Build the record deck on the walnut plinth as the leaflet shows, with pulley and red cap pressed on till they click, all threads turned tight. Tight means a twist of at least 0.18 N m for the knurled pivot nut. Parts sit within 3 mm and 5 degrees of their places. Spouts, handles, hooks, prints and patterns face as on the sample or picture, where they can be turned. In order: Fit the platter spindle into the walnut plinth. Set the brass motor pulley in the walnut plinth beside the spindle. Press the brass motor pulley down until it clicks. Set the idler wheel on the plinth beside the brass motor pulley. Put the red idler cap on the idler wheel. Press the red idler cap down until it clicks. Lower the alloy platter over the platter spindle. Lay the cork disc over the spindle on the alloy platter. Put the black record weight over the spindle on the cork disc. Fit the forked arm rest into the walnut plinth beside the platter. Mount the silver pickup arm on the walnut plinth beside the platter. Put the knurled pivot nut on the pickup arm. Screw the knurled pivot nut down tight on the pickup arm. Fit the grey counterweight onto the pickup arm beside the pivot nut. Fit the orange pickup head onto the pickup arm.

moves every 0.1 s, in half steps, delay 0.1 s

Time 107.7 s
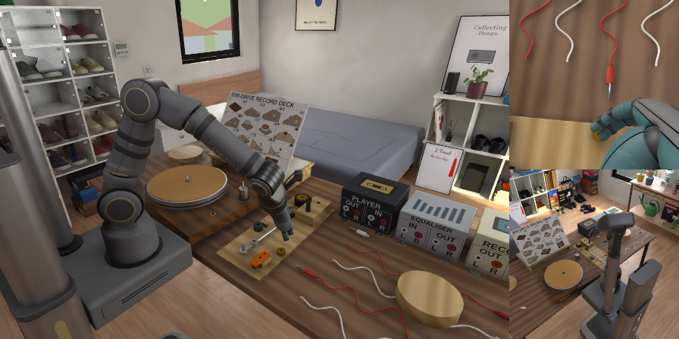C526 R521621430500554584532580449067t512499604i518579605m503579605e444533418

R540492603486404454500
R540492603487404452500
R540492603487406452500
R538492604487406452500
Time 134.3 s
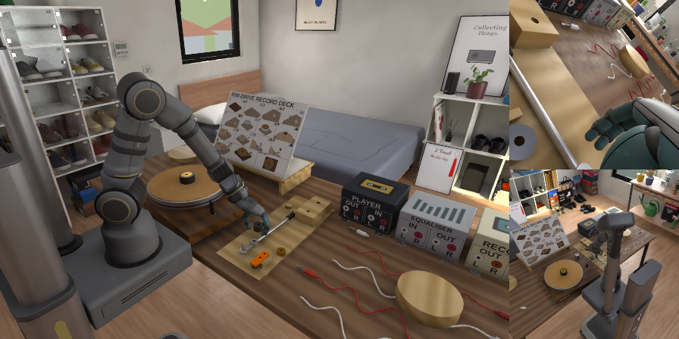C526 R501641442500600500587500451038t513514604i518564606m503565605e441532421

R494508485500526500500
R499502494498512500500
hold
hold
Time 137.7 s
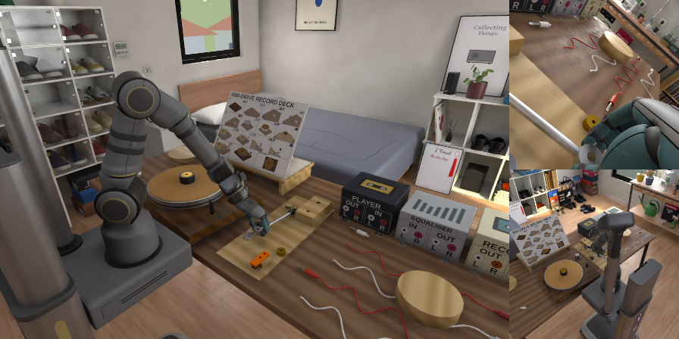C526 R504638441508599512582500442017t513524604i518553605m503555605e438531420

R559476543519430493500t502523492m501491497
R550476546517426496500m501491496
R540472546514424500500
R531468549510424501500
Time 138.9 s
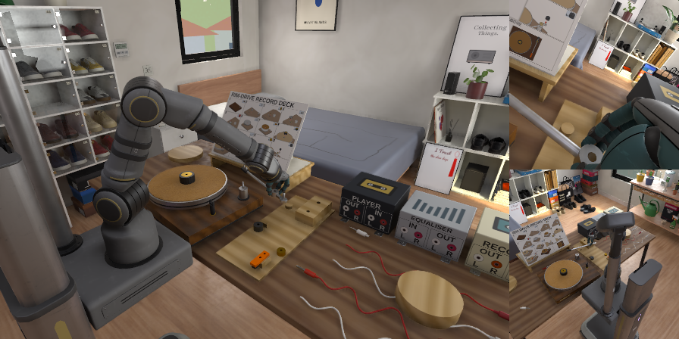C526 R516620467480595526578499562016t514525604i517552605m503555605e445533413

R469472548505424495500
R465480546503422494500
R462484541501422494500
R460490539499424492500
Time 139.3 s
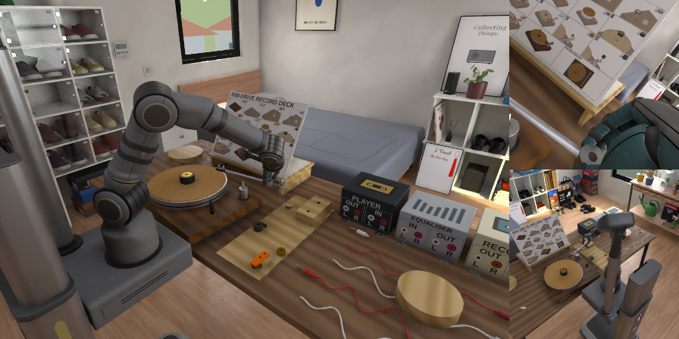C526 R510615474474595517544496590016t513525604i517552605m503555605e450536412

R459494534499424492500
R459498534499424492500
R459500533499424492500
R457502534499424492500
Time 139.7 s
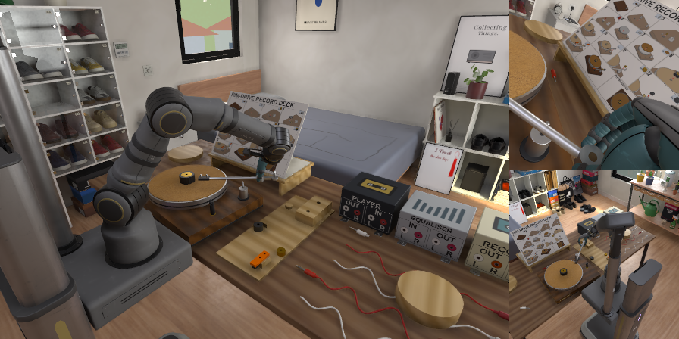C526 R503614480473596505501495600016t513525604i517552605m503555605e456540414

R455504534497424492500
R453506532497424493500
R453506532497426493500
R458510528499432496500
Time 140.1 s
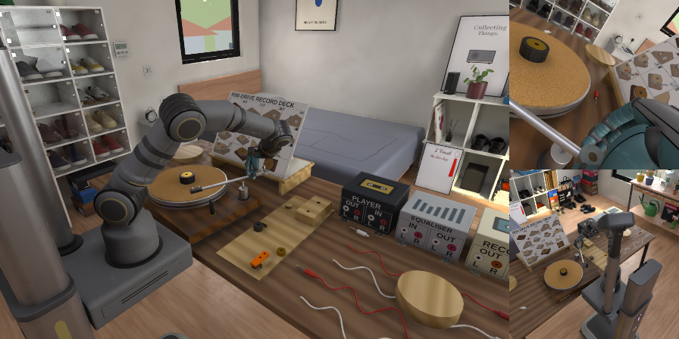C526 R496615485479597493458498591016t513525604i517552605m503555605e462544418

R464514523499444496500
R476518515498460498500
R485516508
R493512503500490500500
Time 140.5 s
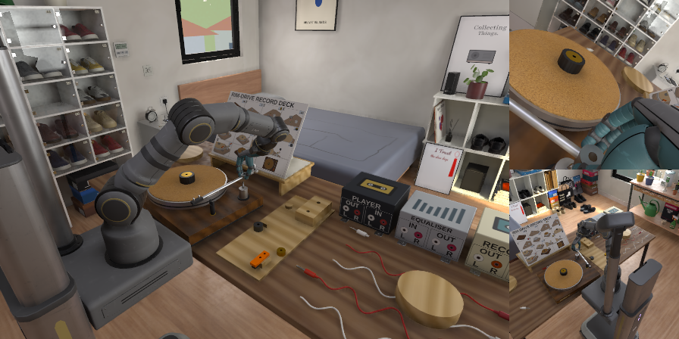C526 R490617488484598486432500574016t513525604i518552605m503555605e465548424

R498506502
hold
hold
hold
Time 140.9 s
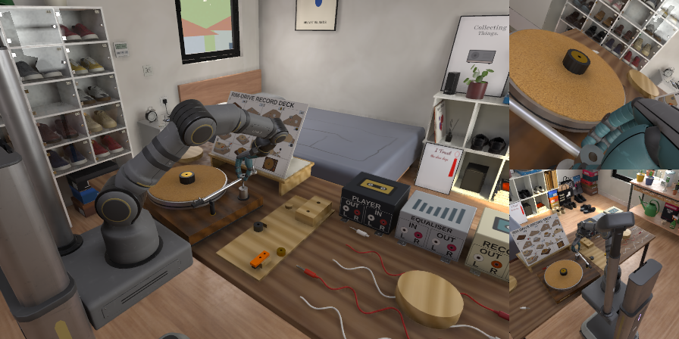C526 R490619489485598486430500572016t513525604i517552605m503555605e466549425

R500500500497498506500
R498500498492494517500
R498504498491492521500
R500508500
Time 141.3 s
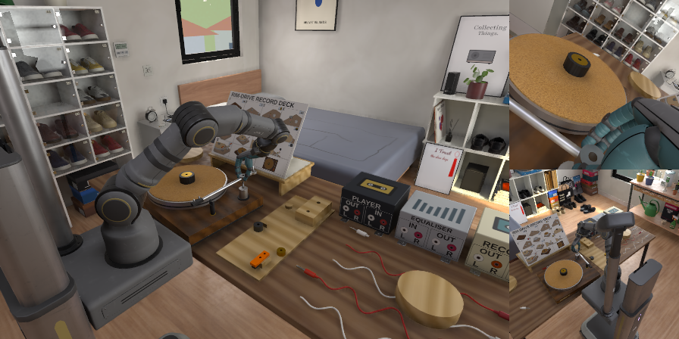C526 R490619489480597483429498571016t513525604i517552605m503555605e467551426

R500512500497498508500
R500514500
R500514500
R500514500
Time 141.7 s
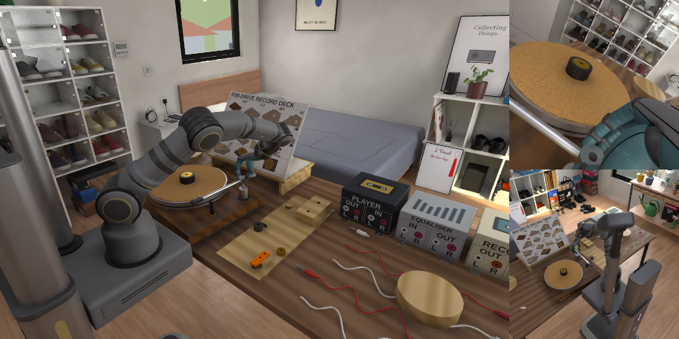C526 R489621488476595481428496570016t513525604i517552605m503555605e470554428

R500514500
R500514500
R500514498
R500512500
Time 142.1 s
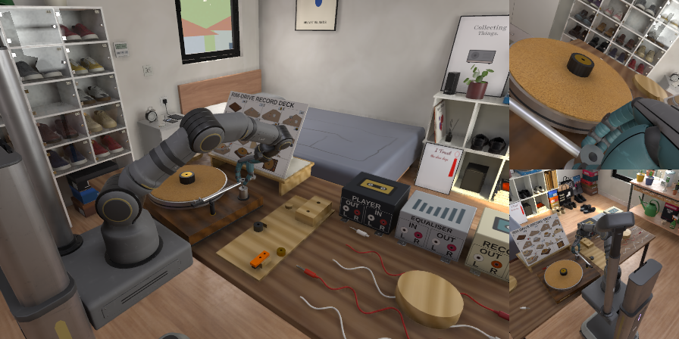C526 R489623489476595481428496570016t513525604i517552605m503555605e470555428

R500512500
R500514500
R500514500
R500514500
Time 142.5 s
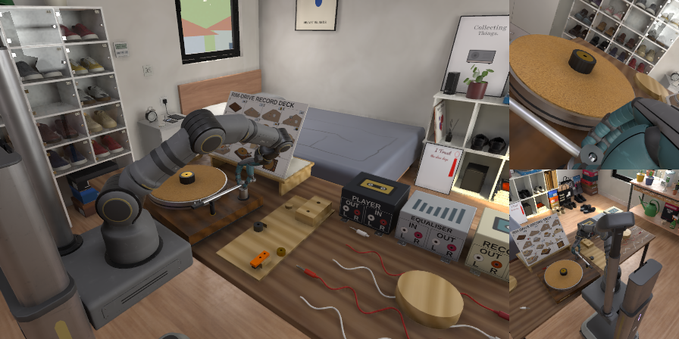C526 R489625488476595481428496570016t513525604i517552605m503555605e471556428

R500510500
hold
hold
Rt501517495i500490497m501492498
R500500500500498500500t500506498i500497499m500497499
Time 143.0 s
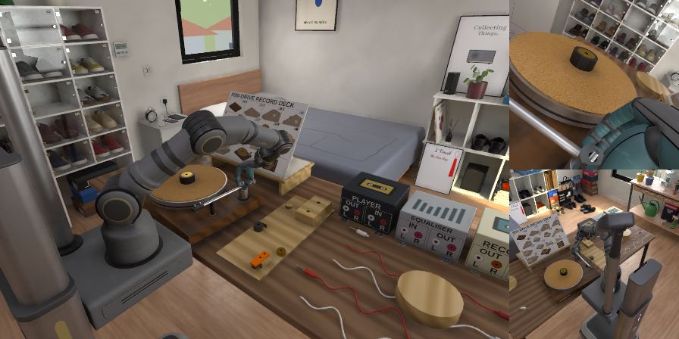C526 R489627488476595481428496570016t513525604i517552605m503555605e471557428

Rt500499500i500501500m500501500
R500498500500500500500t500499500i499501500
R502492500t500499500i499502500m500502500
R502482500t500498500i500502500m500502500
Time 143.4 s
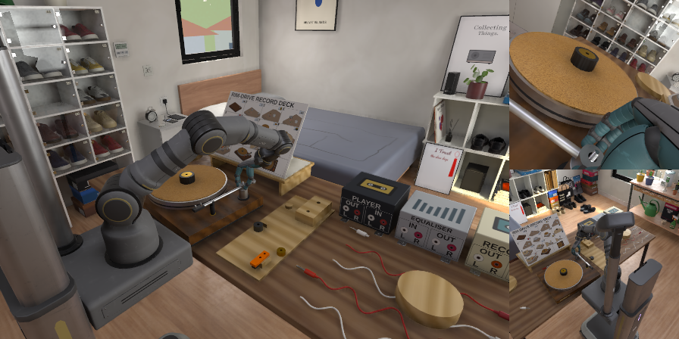C526 R489627488476595481428496569020t513522604i518554605m503557605e471557428

R500464500t500495500i500507500m500506500
R500448498t500491500i500510500m500508500
R506444487500504498500t500493500m500505500
R514456470501510496500
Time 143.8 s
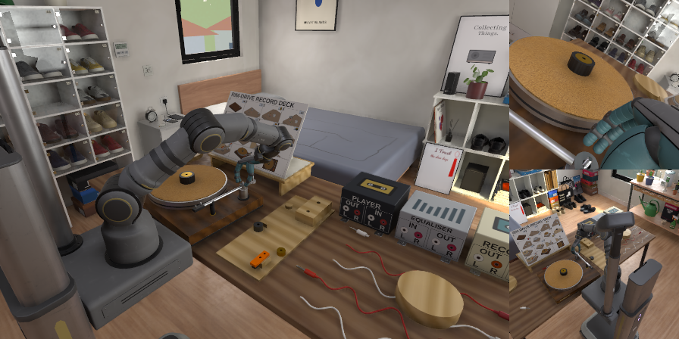C526 R489622488476595481428495569030t512518604i518560605m503562605e470555428

R529484439503518492500i500501500
R543514409507528491500m501500500
R557542383510534487500
R563558370508540485500
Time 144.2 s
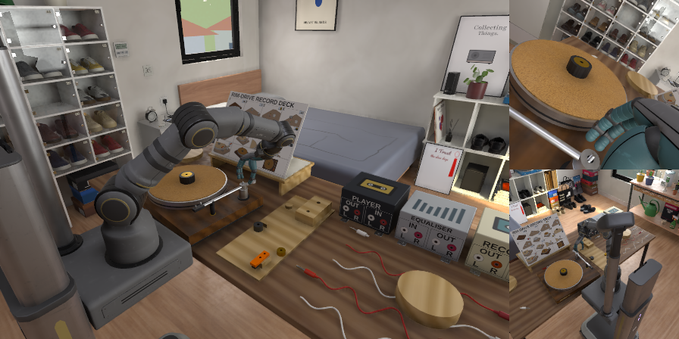C526 R493618481478596485434497575038t512514604i517564605m503564605e467550421

R566566364509542481500
R566568362507542481500
R564570362505542480500
R564570362503542480500
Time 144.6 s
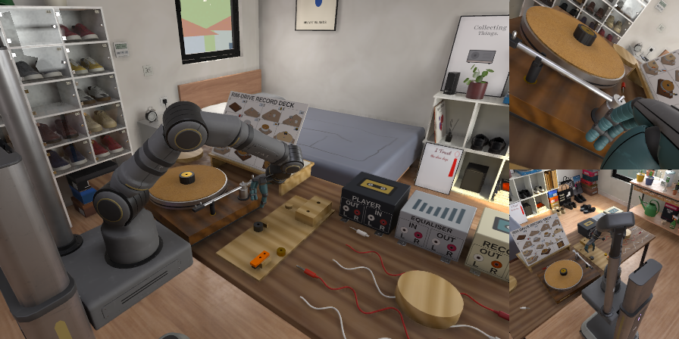C526 R504628459485599495453497588038t512514604i517564605m504564605e465547409

R561566367503540480500
R558562377503536482500
R546548404500530486500
R534534432499522490500
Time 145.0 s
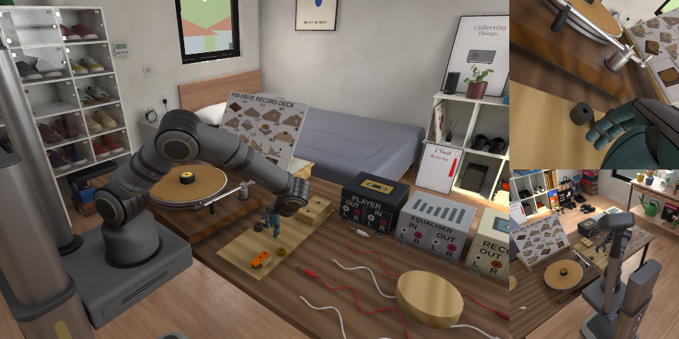C526 R515640437495600500475499597038t512514604i517564605m504564605e464549399

R520520462
hold
hold
hold
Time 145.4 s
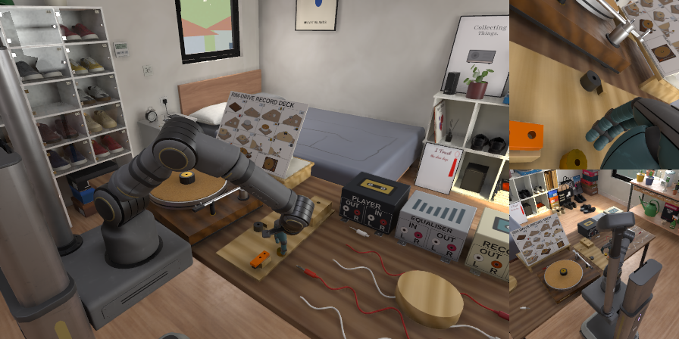C526 R519644428499600500484500599038t512514604i517564605m504564605e465551395

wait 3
R500498502
hold
hold
R497510504500500498500t500502500i500499500
R497520504t501510499i500494499m500497500
R497526504t500503500i500498500m500499500
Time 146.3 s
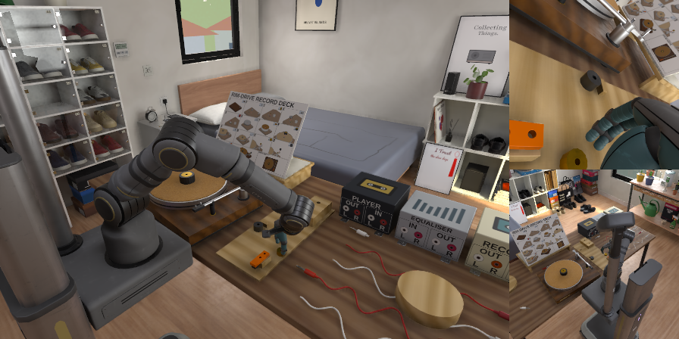C526 R519645428500600500484500599038t512514604i517564605m504564605e465551395

R500524502t501511499i500493499m500496500
Rt500497501i500502501m500500501
hold
Rm500501500
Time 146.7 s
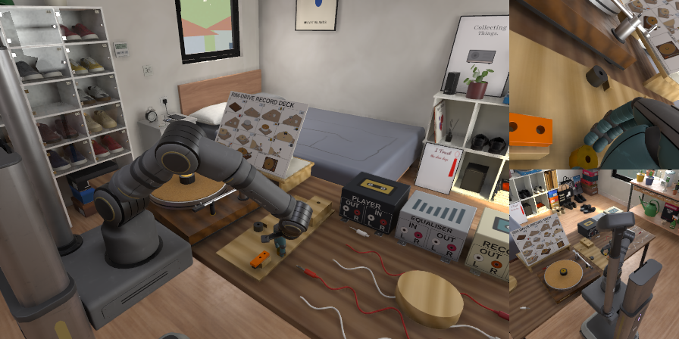C526 R519649428500600500484500599026t513522604i517559605m504561605e466552394

hold
hold
R502500500t500506500i500493500m500495500
hold
Rt500506500i500493500m500495500
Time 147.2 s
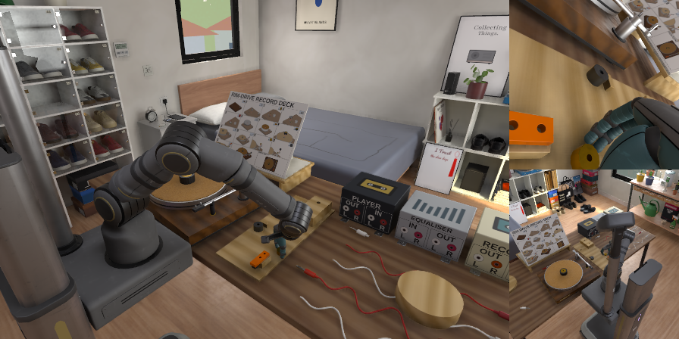C526 R519649428500600500484500599028t513519605i517559606m504560605e466553394

Rt500506500i500493500m500495500
Ri500497500m500495500
Rt500500499i500498499m500495500
Rt500506498i500494498m500499499
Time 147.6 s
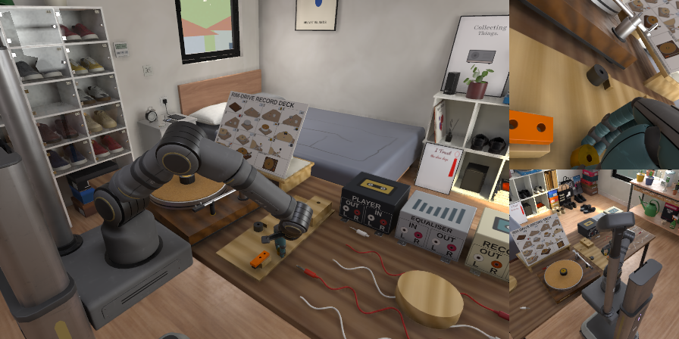C526 R519649428500600500484500599020t513522605i517555606m504555606e466553394

Rt501514496i500489497m500498498
Rt501518495i500488497m500497498
Rt502517495
R500494502i499489496m500495498
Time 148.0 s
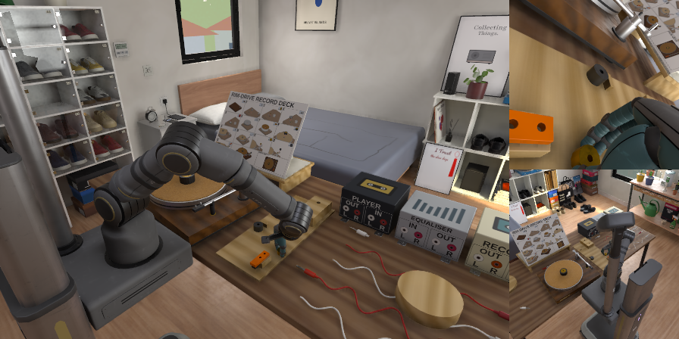C526 R519649428500600500484500599017t512524604i518553606m504555605e466553394

R499486504t503516495
R494468515500494500500i499488496
R483446536500484500500t503517495
R468428566500470500500
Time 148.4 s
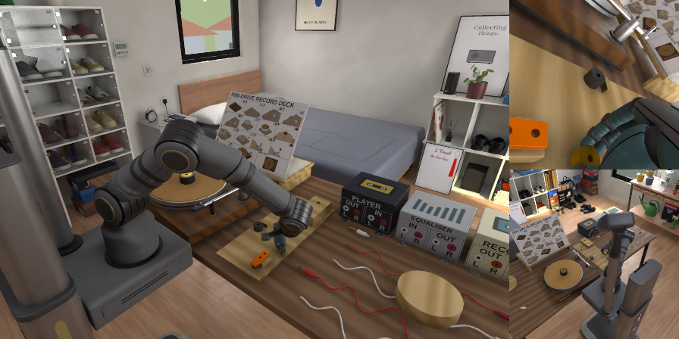C526 R519646429500600500483500599017t512524604i518553606m504555605e465552394

R454416598500456500500t503518495
R442412621500446502500t503520493i498486495m500494498
R434414636500438502500t503521493i498485495
R431420642500436502500
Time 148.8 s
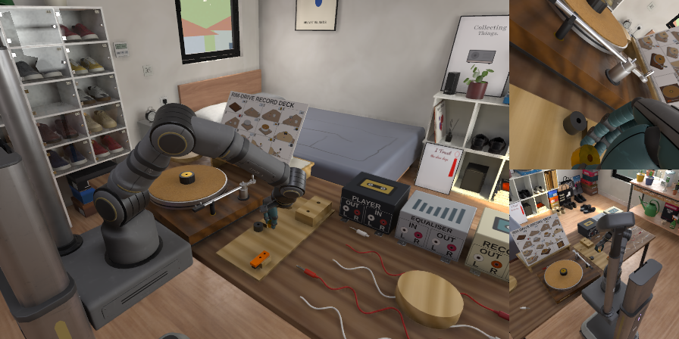C526 R511632445500600500459500591017t513524604i518553606m503555605e462545401

R429424643500434500500
R429430645500434500500
R429438645502432500500
R434456636502438500500
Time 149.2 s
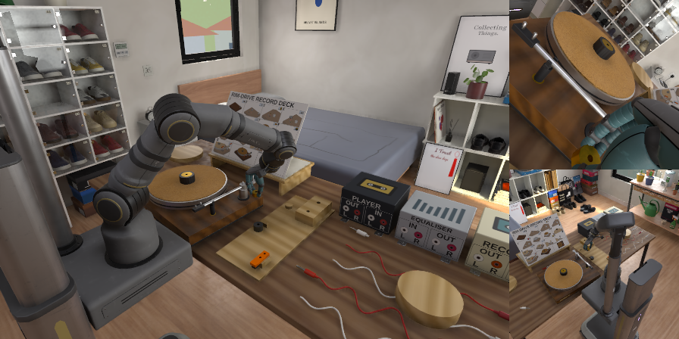C526 R500620469501600500428501570017t513524604i517553606m503555605e460543411

R443480615502448502500
R460502583500464502500
R477516549500478500500
R491518521
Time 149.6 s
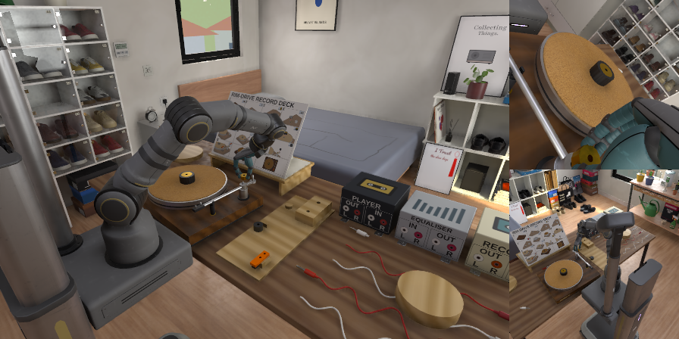C526 R490617487500600500411500546017t513524604i517553606m503555605e464547422

R497512506
hold
hold
hold
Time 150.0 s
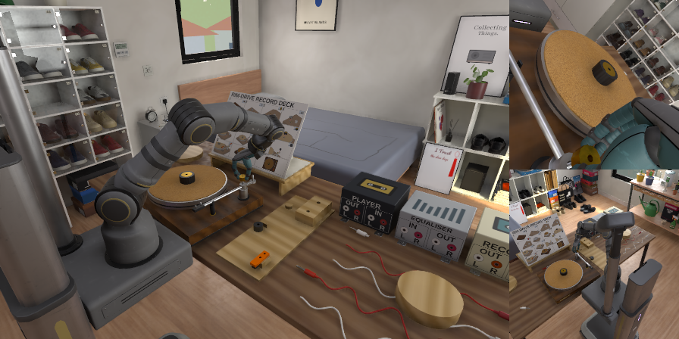C526 R490619489500600500410500544017t513524604i517553606m503555605e466548424

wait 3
R502500498
hold
hold
R500498498500500502500
R501500496497500506500
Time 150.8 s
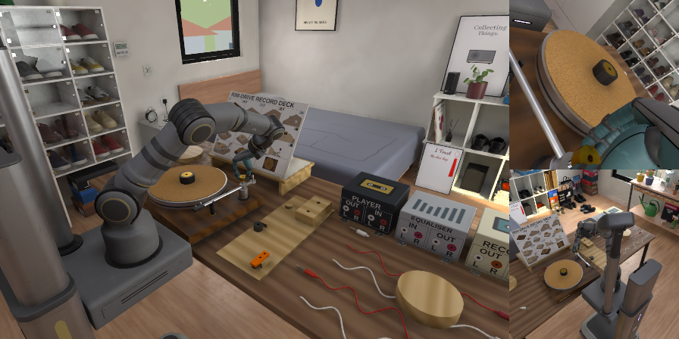C526 R490619489500600500410500544017t513524604i517553606m503555605e466548424

R501502494495500505500
R501506496
R502510498498500502500
R500512500
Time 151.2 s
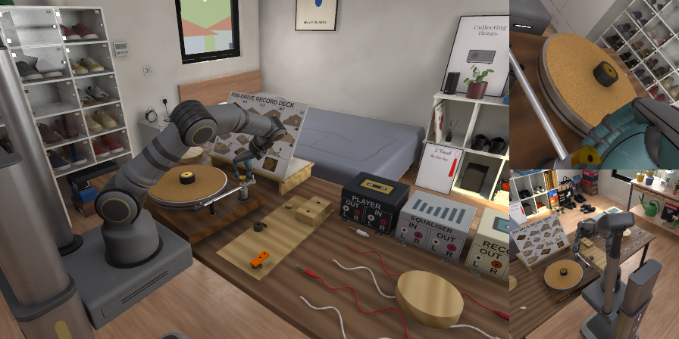C526 R490619488498600498410499544017t513524604i517553606m503555605e466549424

R502514500
R500512500
R500500500
hold
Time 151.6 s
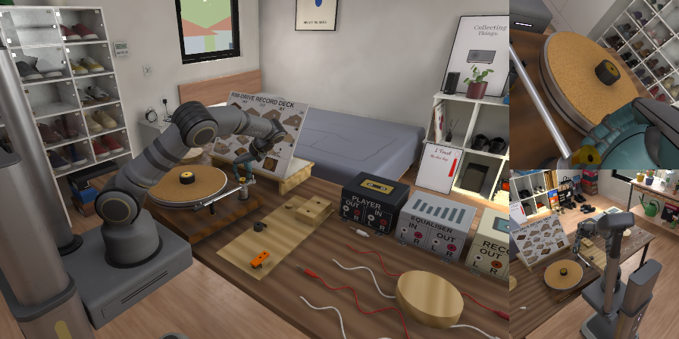C526 R490622488497600498410499544016t513524604i517553606m503555605e467550425

hold
hold
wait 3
R502496500
R502490500
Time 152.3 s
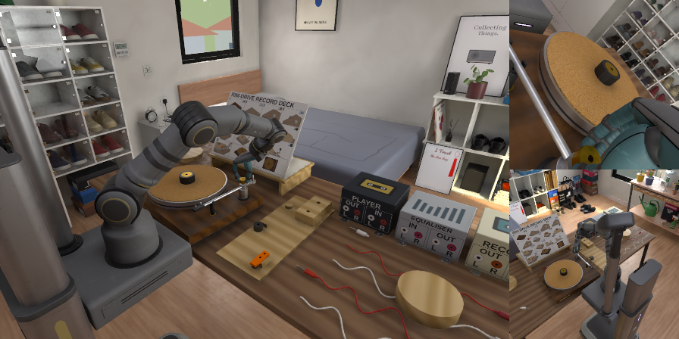C526 R490621488498600498410499544016t513525604i517553606m503555605e467550425

R500490500
hold
R498500500498500500500
R500506500
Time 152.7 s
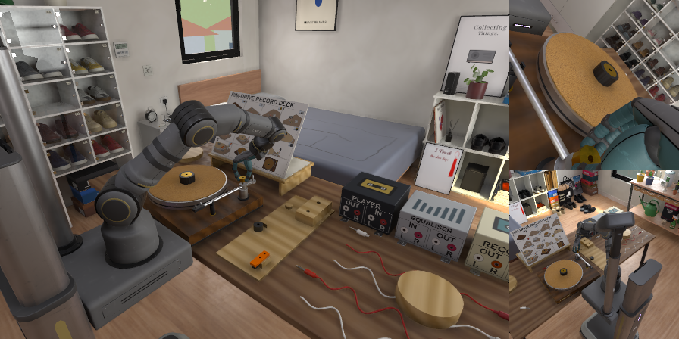C526 R490620488498600498410499544016t513525604i517552606m503555605e467550425

R500510500
R500512500
R500510500
hold
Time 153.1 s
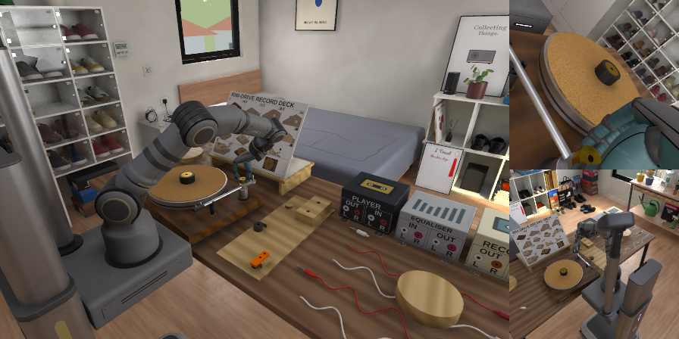C526 R490621488498600497410499544016t513525604i517552606m503555605e467550425

hold
Rt501520493i499485494
hold
hold
R502498500500544498500
